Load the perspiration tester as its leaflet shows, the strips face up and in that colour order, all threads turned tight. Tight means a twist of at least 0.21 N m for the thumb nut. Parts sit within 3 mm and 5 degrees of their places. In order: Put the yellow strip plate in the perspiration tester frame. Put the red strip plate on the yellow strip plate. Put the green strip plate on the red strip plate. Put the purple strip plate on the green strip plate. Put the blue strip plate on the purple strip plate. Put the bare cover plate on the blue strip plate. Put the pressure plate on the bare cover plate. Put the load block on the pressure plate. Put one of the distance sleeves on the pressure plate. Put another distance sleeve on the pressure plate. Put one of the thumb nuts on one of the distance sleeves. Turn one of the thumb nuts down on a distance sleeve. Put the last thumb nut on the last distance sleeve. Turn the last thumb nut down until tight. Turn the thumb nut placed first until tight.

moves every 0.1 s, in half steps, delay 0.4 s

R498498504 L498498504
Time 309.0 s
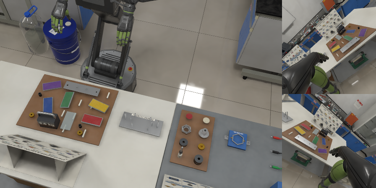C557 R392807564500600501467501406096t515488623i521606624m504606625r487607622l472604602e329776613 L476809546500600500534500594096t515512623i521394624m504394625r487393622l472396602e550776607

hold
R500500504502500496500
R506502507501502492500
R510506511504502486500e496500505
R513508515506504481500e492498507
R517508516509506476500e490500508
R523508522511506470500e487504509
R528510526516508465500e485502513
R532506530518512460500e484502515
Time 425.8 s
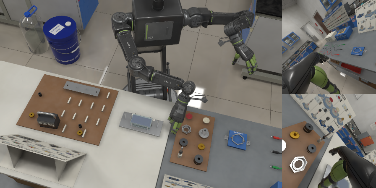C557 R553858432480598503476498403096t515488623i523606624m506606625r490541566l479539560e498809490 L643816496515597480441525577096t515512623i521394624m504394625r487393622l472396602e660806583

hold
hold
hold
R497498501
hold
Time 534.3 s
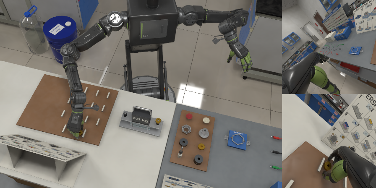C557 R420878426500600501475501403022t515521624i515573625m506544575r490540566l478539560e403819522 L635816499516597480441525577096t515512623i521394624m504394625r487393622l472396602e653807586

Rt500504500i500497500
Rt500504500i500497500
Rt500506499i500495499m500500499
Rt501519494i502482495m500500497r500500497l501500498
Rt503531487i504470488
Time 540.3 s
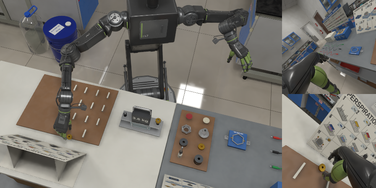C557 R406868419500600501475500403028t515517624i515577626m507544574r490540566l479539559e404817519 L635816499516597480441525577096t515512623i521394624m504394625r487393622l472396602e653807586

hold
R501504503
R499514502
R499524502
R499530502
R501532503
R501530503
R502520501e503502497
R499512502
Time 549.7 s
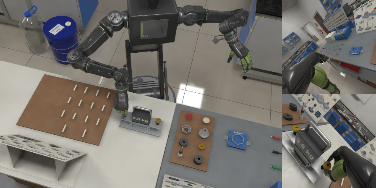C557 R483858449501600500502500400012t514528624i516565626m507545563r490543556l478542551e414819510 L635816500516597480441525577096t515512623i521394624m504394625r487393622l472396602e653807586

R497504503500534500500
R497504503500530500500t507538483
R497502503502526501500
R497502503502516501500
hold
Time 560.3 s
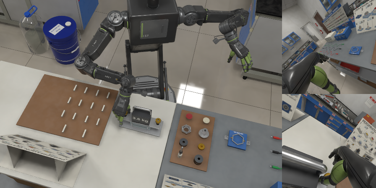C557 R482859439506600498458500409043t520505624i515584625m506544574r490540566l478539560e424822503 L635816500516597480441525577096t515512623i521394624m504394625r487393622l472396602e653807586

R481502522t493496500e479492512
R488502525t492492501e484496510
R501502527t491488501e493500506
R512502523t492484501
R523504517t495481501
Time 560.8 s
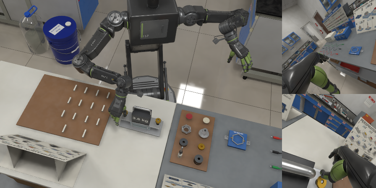C557 R476858438506600497457500410028t524521623i515584625m506544574r490540566l478539560e420822506 L635816499516597480441525577096t515512623i521394624m504394625r487393622l472396602e653807586

R529504509t500480501
R531504499t505481500
R531502490t510482501
R525498483t515489501
R514496480t517499502
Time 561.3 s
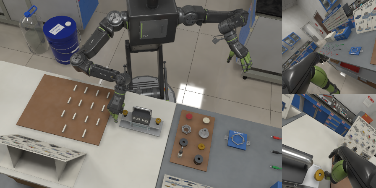C557 R476858442506600497457500410029t509519623i515584625m506544574r490540566l478539560e418821507 L634816499516597480441526577096t515512623i521394624m504394625r487393622l472396602e653807586

R497496477t512506501
R484498482t505509501
R476498494t502509500
R471498502t498510500
R471500511t495508500
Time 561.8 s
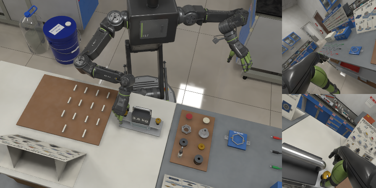C557 R482859440506600498458500409052t515497624i515584625m506544574r490540566l478539560e423822504 L635816500516597480441525577096t515512623i521394624m504394625r487393622l472396602e653807586

R473500516t491508500
R475500522t489508500
R476502524t483507500
R485502524t484504501
R492502523t477502501
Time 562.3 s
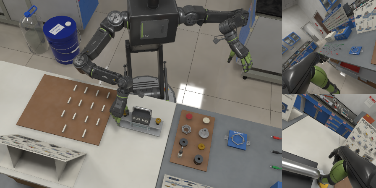C557 R479859438507600497457500409044t530505623i515584625m506544574r490540566l478539560e421822505 L635816500516597480441525577096t515512623i521394624m504394625r487393622l472396602e653807586

R500502520t480499502
R506504511t474496501
R509504504t474492501
R510504498t474490500
R503506493t477487499
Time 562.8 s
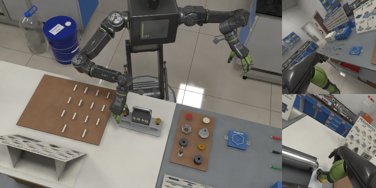C557 R478859441507600496456500410031t535517622i515584625m506544574r490540566l478539560e419822506 L636816499516597480441525577096t515512623i521394624m504394625r487393622l472396602e653806586

R496506489t477487498
R487504490t480487498
R479504493t481490498e493492501
R472504498
R464504506
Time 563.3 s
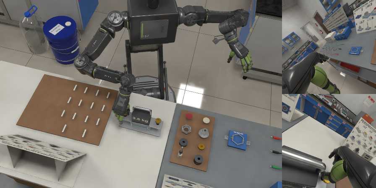C557 R482858440507600497457500410031t520517624i515584625m506544574r490540566l478539560e423822504 L635816499516597480441525577096t515512623i521394624m504394625r487393622l472396602e653807586

R461504513t481499497
R460504521t480501498
R464504525t475502498
R469504530t472502498
R478504529t470501498
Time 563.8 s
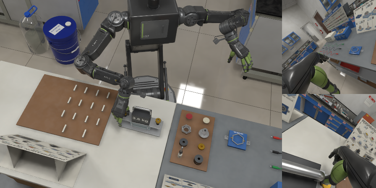C557 R481859437507600497457500410044t520505624i515584625m506544574r490540566l478539560e423821504 L636816499516597480441525577096t515512623i521394624m504394625r487393622l472396602e653806586

R485504528
R494506524t467496498
R501506518t466492497
R504504515t465490497
R506502516t466487496
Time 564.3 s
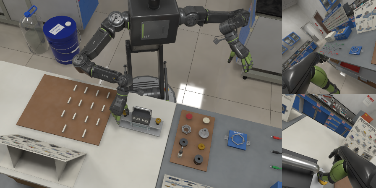C557 R479858440508600496455500410036t531513624i515584625m506544574r490540566l478539560e420822506 L636816499516597480441525577096t515512623i521394624m504394625r487393622l472396602e653806586

R504496520t466486496
R502486521t470487495
R500478515t485499496
R503478512t513503503
R502484510t522505505
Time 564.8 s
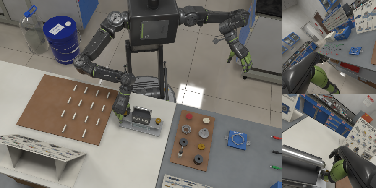C557 R483858442507600496456500410033t521516624i515584625m506544574r490540566l478539560e422822504 L635816499516597480441525577096t515512623i521394624m504394625r487393622l472396602e653807586

Rt521505504
R498496504t511503502
hold
hold
hold
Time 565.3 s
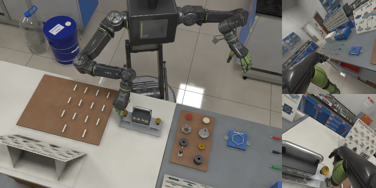C557 R483854446506600497457500410042t504507623i515584625m506544574r490540566l478539560e422821504 L635816499516597480441525577096t515512623i521394624m504394625r487393622l472396602e653807586

hold
Rt500499500i500501501m500500502
Rt500494501i502508502m499502516
Rt500486500i505515500m499515536
Rt500482499i506516499m500547546
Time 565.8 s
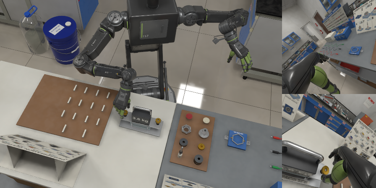C557 R483854446506600497458500409039t515509625i515584625m506544574r490540566l478539560e423821504 L635816499516597480441525577096t515512623i521394624m504394625r487393622l472396602e653807586

Rt500485498i506512498m501558533
Ri504507498m501541514
Ri502502499m501522501
hold
hold
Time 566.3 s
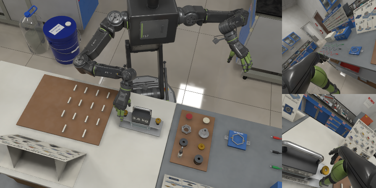C557 R483854446506600497458500409079t515493624i521602625m505572621r490540566l478539560e423821504 L635816499516597480441525577096t515512623i521394624m504394625r487393622l472396602e653807586

hold
hold
R497492501500494500500t500511502i500496500m500493500
R497486501500488500500t500516502i500491500m500488500
R499474502502480501500t500515501
R499468502501474503500t500510499m500489499
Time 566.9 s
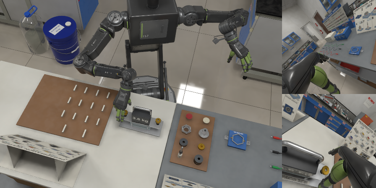C557 R483854446506600497458500409096t515488623i523601626m506606626r490540566l478539560e423821504 L635816499516597480441525577096t515512623i521394624m504394625r487393622l472396602e653807586

R497470507500468504500t500508500i501494499m500489500e478476510
R494478513501466503500t500513500i501491500m500488500
R493486516501466503500t500513500i500490500m500488500
R494498517501466503500i500489500m500489500
R497514512500468504500t500502500i500490500m500495500
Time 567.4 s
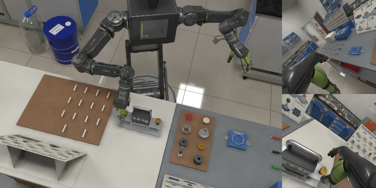C557 R483849446505600499470500404072t515505625i523592626m506593625r490540566l478539560e420818505 L635816499516597480441525577096t515512623i521394624m504394625r487393622l472396602e653807586

R498526505500470504500t500501500i500494500m500496500
R499524502499476502500t500502499i500498499
R497516501500486500500t501513497i499494498m500492498r500501498l501501498
R499506502500494500500t501500500i500499500m500499500r500501500l501500500
Rt500497501r500500501
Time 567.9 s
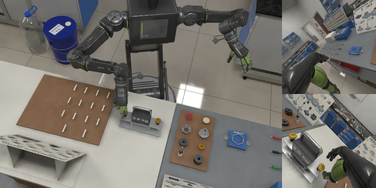C557 R482848449501600501501500400042t515519625i524577626m506576625r490540566l478539560e414816509 L635816500516597480441525577096t515512623i521394624m504394625r487393622l472396602e653807586

R499498502l500500501
hold
hold
R499502502
R499508502
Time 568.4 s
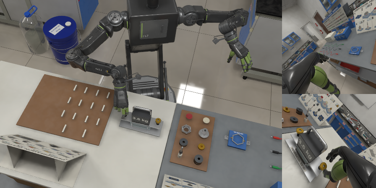C557 R482852449500600501514501401035t516523624i524573625m506572625r490540566l479539559e412817511 L635816499516597480441525577096t515512623i521394624m504394625r487393622l472396602e653807586

R501516503
R501522503
R499524502
R499522502
R499516502
R497508501
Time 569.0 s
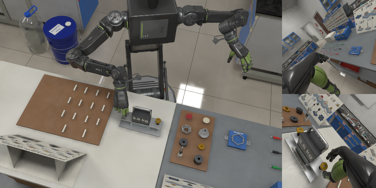C557 R482854449500600501514501401038t515520625i524573626m506573625r490540566l479539560e412818511 L635816499516597480441525577096t515512623i521394624m504394625r487393622l472396602e653807586

R497502501
hold
hold
Rt500506500i500494500m500495500
hold
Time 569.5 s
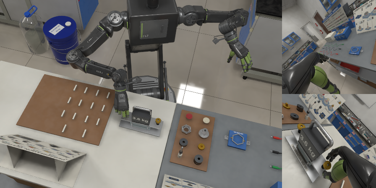C557 R483859449500600501514501401038t515520625i524573626m506573625r490540566l479539560e412820512 L635816499516597480441525577096t515512623i521394624m504394625r487393622l472396602e653807586

Rt500506500i500494500m500495500
Rt500505500i500494500m500495500
Rt500505500i500494500m500495500
Rt500500499i500499500m500495500
Rt500509497i499495498m500496498r500500499l500500499
Rt502525491i498487495m499490495r500500497l500500498
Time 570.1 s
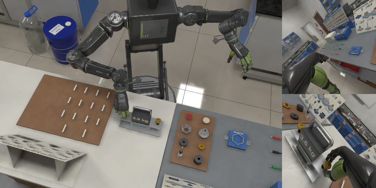C557 R482859449500600501514501401027t515526625i524568626m506568625r490540566l479539560e412820512 L635816499516597480441525577096t515512623i521394624m504394625r487393622l472396602e653807586

Rt504537485i497481493m499484492l500500497
Rt503530489i498485495m499488495r500500497l501500497
Ri498485495m500488495r500500497
R499496502500512500500t503530489i497484495m500487495r500500497l501501498
R500496500500526500500t503531488r500500497l500500498
R502498501500534500500t503531487i497483494m500486494r500500497l500500498
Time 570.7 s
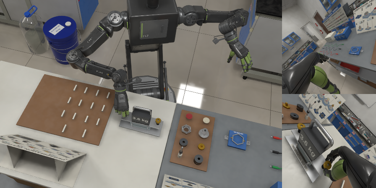C557 R482860449500600501514501401021t515528624i524565625m506564625r490540564l479539558e412820512 L635816499516597480441525577096t515512623i521394624m504394625r487393622l472396602e653807586

R501498503498534499500t505532487l500500498
R501498503500534500500t506536484i497481493m499483492r500501497l500501498
R502498501500534500500t508539481i496480492m499481491l500501498e527502479
R502498501500534500500
R502496501500534500500t510539481r499501499l500501499
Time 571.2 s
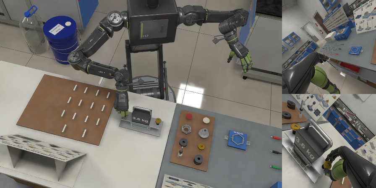C557 R483860449500600501498501400020t513529624i524564625m506565625r491540560l479540554e415821510 L635816499516597480441525577096t515512623i521394624m504394625r487393622l472396602e653807586

R504498502500534500500
R504498502500532500500
R504498502500520500500r500502499
hold
hold
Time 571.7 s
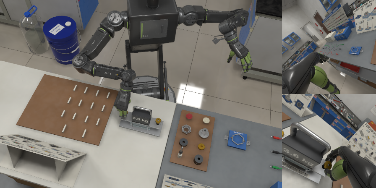C557 R483860449500600500467501406020t512529624i524564625m507565625r490541557l479541552e422823505 L635816499516597480441525577096t515512623i521394624m504394625r487393622l472396602e653807586

Rt509530488i498484494m499485493
Rt503511497i499495498m500494498
Rt500499500i500501500m500501500r500499500
Rt500497500i499503500m500503500
Rt501495500i500505500m500504500
R501498503t503492500i500508500m500507500r500500503l500499501
Rt503494500i500505500m500506499r500499504l500498505
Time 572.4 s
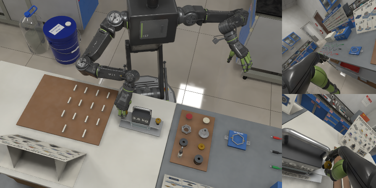C557 R483860449500600500453500412020t511529624i524564625m506566625r490543556l478541551e426824503 L635816499516597480441525577096t515512623i521394624m504394625r487393622l472396602e653807586

Rt503497501m500503500r500499507l500499504
R497498503500498500500m500498500l500499503
R497498503500486500500t501501500r500499505l500500502
R495498502500474500500
R495498502500468500500l501500502
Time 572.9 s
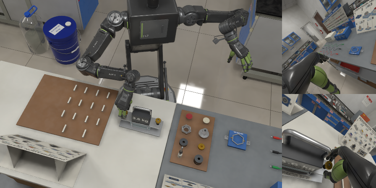C557 R484859449500600500453500412037t513521624i524572625m506574625r490542558l478540553e426824503 L635816499516597480441525577096t515512623i521394624m504394625r487393622l472396602e653807586

R495498502500466500500r500500501
R495498502501466498500l500500502e470486517
R496498500501466498500l500500502
R496498500500466500500
R497498503498466499500
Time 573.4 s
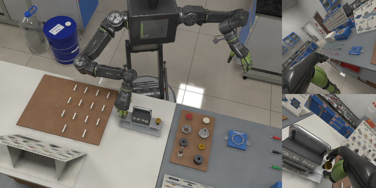C557 R483859449500600500468500405035t515522624i524572625m506572625r490540565l478540557e422823505 L635816499516597480441525577096t515512623i521394624m504394625r487393622l472396602e653807586

R497498503498466499500
R497498501500470500500
R497498501501482498500
hold
R497498501498498499500
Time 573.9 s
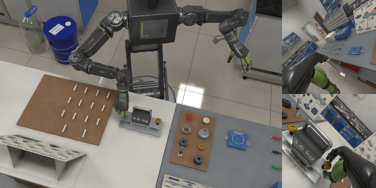C557 R483859449500600501499501400035t515522624i524572625m506572625r490540566l478539560e415821510 L635816499516597480441525577096t515512623i521394624m504394625r487393622l472396602e653807586

hold
R499498502500500500500
Rt500504500i500495500m500495500
hold
Ri500495500m500495500
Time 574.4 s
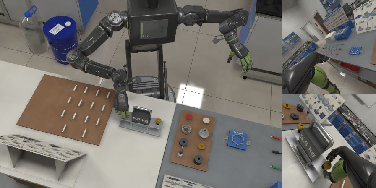C557 R482859449500600500514500401035t515522624i524572625m506572625r490540566l478539560e412820512 L635816499516597480441525577096t515512623i521394624m504394625r487393622l472396602e653807586

Rt500503500i500495500m500495500
Rt500503500i500495500m500495500
Rt500503500i500498500m500499500
Rt501513497i499494498m500494497r500500499l500500499
Rt503528490i498486495m499487494r500500497l500500497
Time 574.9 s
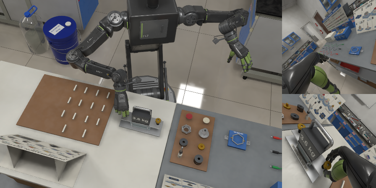C557 R483859449500600501514500401026t515525624i524567625m506567625r490540566l478539560e412820512 L635816499516597480441525577096t515512623i521394624m504394625r487393622l472396602e653807586

R498498504500502500500t505539482i497480492m499481490l501500497
R499498502500514500500m499481491r500500497
R499498502500526500500t505538483i497479492m499480491r500500497l501501498
R501498503500534500500l500500498
R502498501500534500500t506538482r500500497l500500498
R501498503500534500500r500500497l500500498
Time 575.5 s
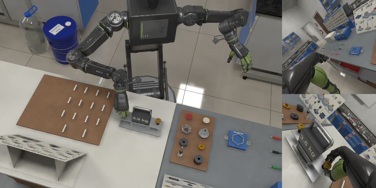C557 R482859449500600501512501401020t515529624i524564625m506564625r490540563l479539557e412820512 L635816499516597480441525577096t515512623i521394624m504394625r487393622l472396602e653807586

R501498503500534500500
R501498503500534500500t510538482m499479490r500501498l500501498e527500479
R504498502500534500500
R504498502500534500500
R504498502500532500500t511538482r499501499l500501499
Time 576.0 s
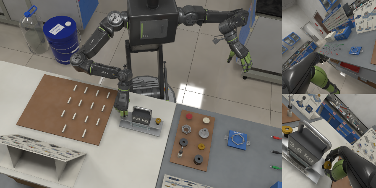C557 R483859449501600500482500402019t511529623i526562625m506565625r491540559l479540554e417822508 L635816499516597480441525577096t515512623i521394624m504394625r487393622l472396602e653807586

R504498502500520500500
hold
Rt511538482r500501499l500500499
hold
Rt508529489i496485495m500484493
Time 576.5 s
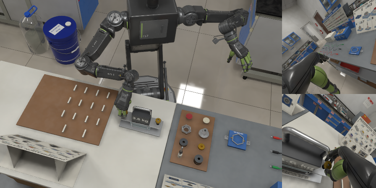C557 R483859449500600500454500411019t512529623i526562625m505565625r490541557l478541552e424823503 L635816499516597480441525577096t515512623i521394624m504394625r487393622l472396602e653807586

Rt503511497i498495498m500494498
Rt499499500i500501500m500501500r500499501l500500501
Rt500497500i501503500m500503500
Rt500495500i501504500m500504500
Rt502492500i500508500m500507500r500500503l501498502
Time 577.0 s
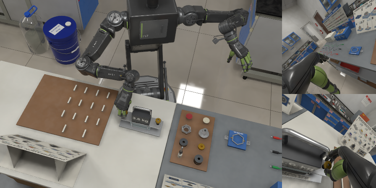C557 R483859449500600500453500412020t513529624i525563625m505565625r490542556l478542551e425824503 L635816499516597480441525577096t515512623i521394624m504394625r487393622l472396602e653807586

Rt502495500i499506500m501507499r500499504l501499503
Ri498503500m501504499l501498506
R497498503500498500500t502500500m501499500r500499505
R497498503500486500500i499500500r500500504l500499504
R495498502500474500500r500501503
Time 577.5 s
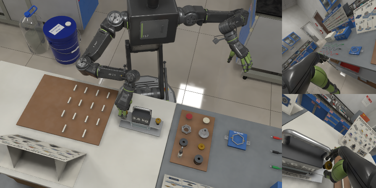C557 R484859449500600500453500412034t513522624i526570625m505572626r490541559l478540553e426824503 L635816499516597480441525577096t515512623i521394624m504394625r487393622l472396602e653807586

R495498502500468500500m500499500r500500502
R495498502500466500500t500501501
R497498503500466500500
R495500502501466498500r500500501
R496500500501466498500
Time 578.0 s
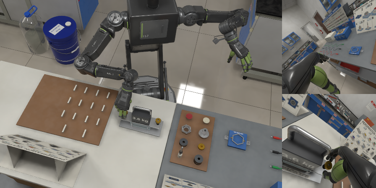C557 R484859449500600500465500406036t515521624i524572625m506573625r490541565l478539559e423823504 L635816499516597480441525577096t515512623i521394624m504394625r487393622l472396602e653807586

R496498500500466500500
R497496501498466499500e477486516
R497496503498468499500
R497496503500480500500
hold
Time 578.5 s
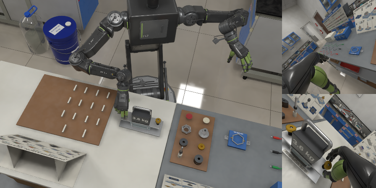C557 R483860449500600501499501400035t515522625i524572625m506572625r490540566l478539559e415821510 L635816499516597480441525577096t515512623i521394624m504394625r487393622l472396602e653807586

hold
Rt500506500i500496500m500495500
hold
Rt500506500i500496500m500495500
Rt500503500i500496500m500495500
Rt500500499i500496500m500495500
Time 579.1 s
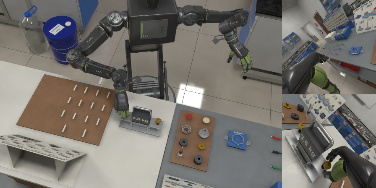C557 R482859449500600501514501401035t515522625i524572625m506572625r490540566l478539559e412820512 L635816499516597480441525577096t515512623i521394624m504394625r487393622l472396602e653807586

Rt500502499i500501500m500499500
Rt501518495i499494498m499493497r500500499l501500499
Rt503533488i498487496m499487494r500500497l501501498
R499498502498502499500t505542480i497481493m499481490l501501497
R500498500498514499500t505540481i497481493r500500497
R500498500500528500500i497481493r500500497l500500498
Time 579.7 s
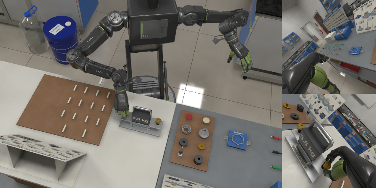C557 R482859449500600501514501401025t515526624i524566625m506566626r490540566l478539559e412820512 L635816499516597480441525577096t515512623i521394624m504394625r487393622l472396602e653807586

R500498500500534500500r500500497l500500498
R500498500500534500500m500481491r500500497l500500498
R500498500500534500500
R502498501500534500500t509540481m499480491r500501497l500501498
R502498501500534500500
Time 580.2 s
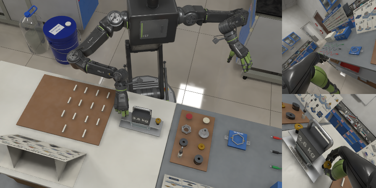C557 R483859450500600500504500400020t514530624i523565625m506565625r490540562l479540556e414820511 L635816500516597480441525577096t515512623i521394624m504394625r487393622l472396602e653807586

R502498501500536500500
R502498501500536500500t511540481r499501498l500501498
R502498501500532500500
R502498501500520500500
Rt512540480r500502499
